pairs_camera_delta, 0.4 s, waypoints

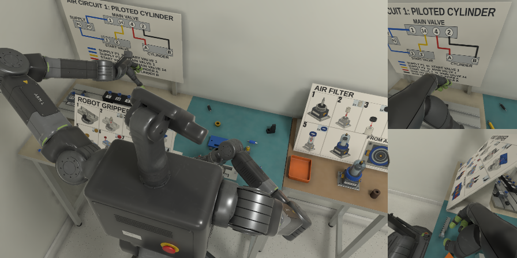R -6 209 1252, -18 86 47, -90 -33 27, 13, tips 15 27 124, 15 67 126, 7 44 74, -10 40 66, -22 39 60. L -214 -204 1318, 57 42 71, 22 75 -62, 96, tips 15 12 123, 21 -106 124, 4 -106 125, -13 -107 122, -28 -104 102. Base. Camera 1159, 0 -64 -77

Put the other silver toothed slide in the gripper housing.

R: position x=-11 y=+24 z=+10 rotation rx=+0.0 ry=-0.1 rz=+0.0 grip=-1 thumb thumb_x=+0 thumb_y=+1 thumb_z=+0 index index_x=+0 index_y=-2 index_z=+0 middle middle_x=+0 middle_y=+0 middle_z=+0 ring ring_x=+0 ring_y=+0 ring_z=-1 little little_x=+0 little_y=+0 little_z=+0 | L: position x=+0 y=+0 z=+0 | base forward=+0 left=+0 turn_left=+0.0
